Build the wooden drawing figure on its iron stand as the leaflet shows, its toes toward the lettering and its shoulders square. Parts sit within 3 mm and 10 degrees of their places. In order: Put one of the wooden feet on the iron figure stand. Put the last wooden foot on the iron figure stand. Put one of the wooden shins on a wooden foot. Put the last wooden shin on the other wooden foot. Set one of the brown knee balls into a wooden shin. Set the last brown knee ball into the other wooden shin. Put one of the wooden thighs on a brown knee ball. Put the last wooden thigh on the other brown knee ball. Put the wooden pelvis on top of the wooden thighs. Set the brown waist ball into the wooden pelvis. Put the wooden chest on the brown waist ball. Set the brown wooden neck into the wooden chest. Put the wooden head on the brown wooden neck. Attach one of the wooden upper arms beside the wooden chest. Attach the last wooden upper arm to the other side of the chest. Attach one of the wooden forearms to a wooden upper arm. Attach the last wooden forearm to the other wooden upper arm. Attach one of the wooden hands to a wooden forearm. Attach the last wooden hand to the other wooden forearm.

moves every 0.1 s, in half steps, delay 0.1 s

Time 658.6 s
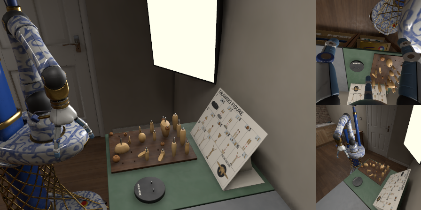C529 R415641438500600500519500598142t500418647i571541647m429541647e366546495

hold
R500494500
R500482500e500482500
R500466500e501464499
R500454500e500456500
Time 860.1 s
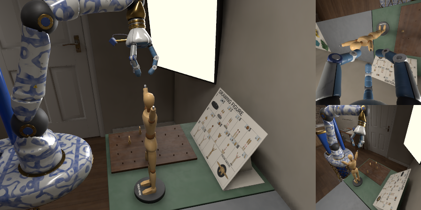C529 R485580460510589455541538583040t500472646i524514646m476514646e416532436

R489446509
R493466505
hold
R500498500
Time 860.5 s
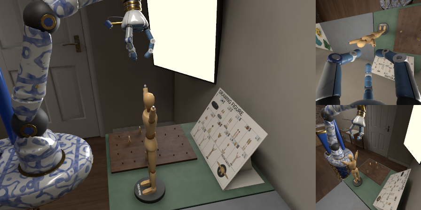C529 R482568462510589455541538583040t500472646i524514646m476514646e417532438

hold
hold
R494484500t500494500i505503500m495503500
R486472498
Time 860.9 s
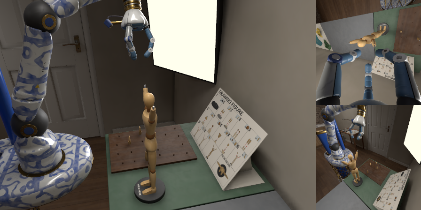C529 R482567462510588454541538583040t500472646i524514646m476514646e417532438

R469490493i505503500m495503500
R450514489500502500500
R437534489506504500500
R437550489508504500500
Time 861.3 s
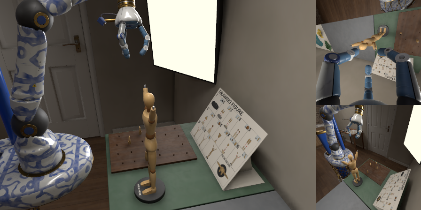C529 R475566461510588454542538583052t500466646i529517646m471517646e411530435

R447560492510504501500
R462564497510506501500
R476572502511506500500
R488578508513506501500
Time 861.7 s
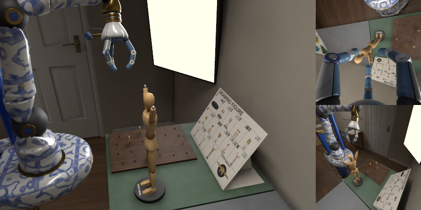C529 R463579459509591460545532583053t500466646i530518646m470517646e397528430

R498586511513508501500
R508594515514508499500
R515598519514508499500
R521596522516508501500
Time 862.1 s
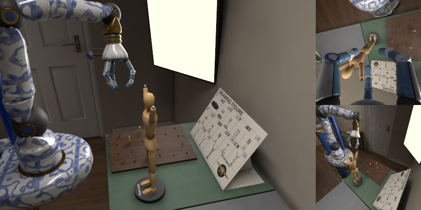C529 R463599462507594467550525583053t500466646i530518646m470517646e397528430

R526596522516506501500
R529596521514506499500
R529594524514508499500
R529594524514508499500e564516510
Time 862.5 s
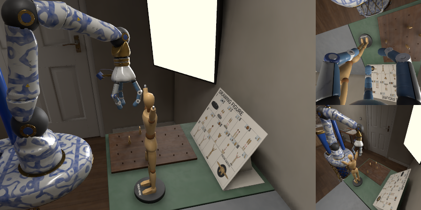C529 R468621467504597477555517582053t500466646i530518646m470517646e407529433

R531594523514506499500
R531594523516506501500
R529596524516508501500
R531596523514508499500
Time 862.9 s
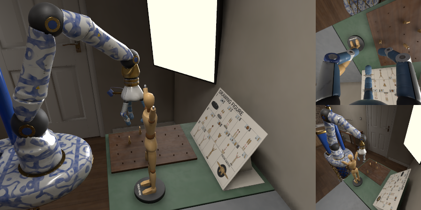C529 R474642473502599486559510580053t500466646i530518646m470517646e423534436

R531596523514506499500
R528594523514506499500
R526594519513506498500
R523590516510504498500
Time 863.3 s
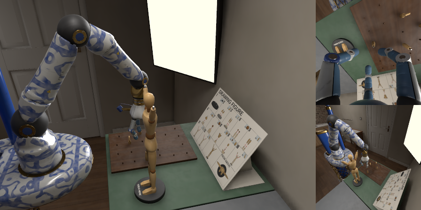C529 R480664478500600496564503577053t500466646i530518646m470517646e439543441

R516572512
R507552507
R503526503501500499500
hold
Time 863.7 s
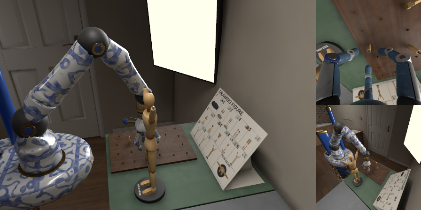C529 R484681481500600500566500575053t500466646i530518646m470517646e449553445

R500500500
hold
hold
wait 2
R500510500t500505500i496497500m504498500
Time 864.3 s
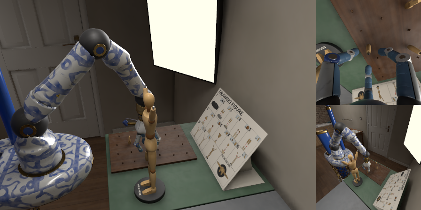C529 R484682481500600500566500575053t500466646i530518646m470517646e450554446

R500522500t500511500i491494500m509495500
R501528501t500512500i490494500m510494500
R503528500t500512500i490494500m510494500
R500532497t500511500i489494500m510494500
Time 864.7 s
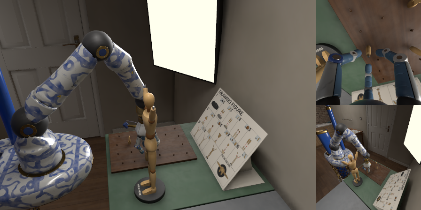C529 R484686481500600500566500575037t500475647i523513647m476514647e452556447

R500534500t500502499i497498499m503498499
R499534501t500506497i492495496m508495496
R500528500t500502500i497498500m503498500
R501524499t500503499i496498499m503498499
